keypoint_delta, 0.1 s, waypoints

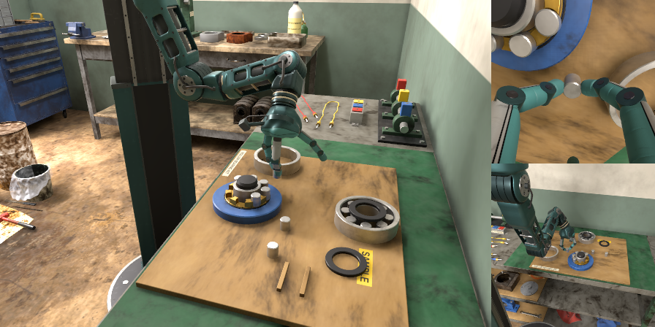R 84 432 825, 0 100 0, 31 0 95, 84, tips 0 -20 152, 16 9 153, -97 56 135. Base. Camera 502, 0 46 89, 100 1 0

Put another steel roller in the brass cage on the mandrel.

R487483493504501514495501488t500506497i491495496m500500500 B500500500
